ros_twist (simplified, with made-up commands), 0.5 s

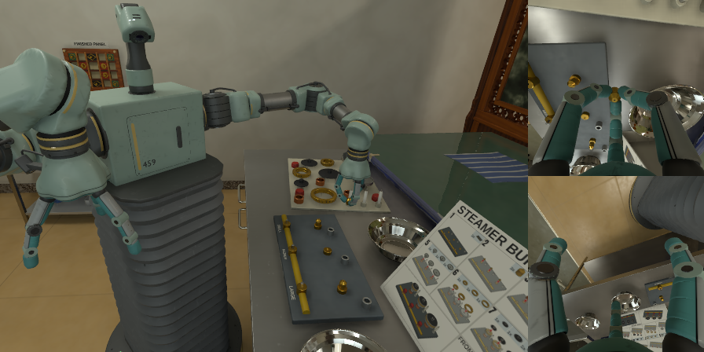R 367 -264 317, 0 0 -100, 0 100 0, 142, tips 0 -82 147, 71 41 147, -71 41 147. L 421 465 119, 0 1 -100, 18 98 1, 11, tips 0 12 146, 13 -8 146, -12 -7 145. Base. Camera 853 -349 641, -64 62 -45, 69 72 2

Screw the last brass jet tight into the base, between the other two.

right_twist: {linear: {x: 0.000, y: -0.002, z: 0.000}, angular: {x: 0.00, y: 0.00, z: 0.00}}
right_gripper: {position: 0.142}
right_thumb: {thumb_x: 0.000, thumb_y: 0.000, thumb_z: 0.000}
right_index: {index_x: 0.000, index_y: 0.000, index_z: 0.000}
right_middle: {middle_x: 0.000, middle_y: 0.000, middle_z: 0.000}
left_twist: {linear: {x: 0.058, y: -0.207, z: -0.047}, angular: {x: 0.00, y: 0.01, z: 0.94}}
left_gripper: {position: 0.000}
left_thumb: {thumb_x: 0.000, thumb_y: 0.000, thumb_z: 0.000}
left_index: {index_x: -0.002, index_y: 0.000, index_z: 0.000}
left_middle: {middle_x: 0.001, middle_y: -0.002, middle_z: 0.001}
cmd_vel: {linear: {x: 0.000, y: 0.000}, angular: {z: 0.000}}
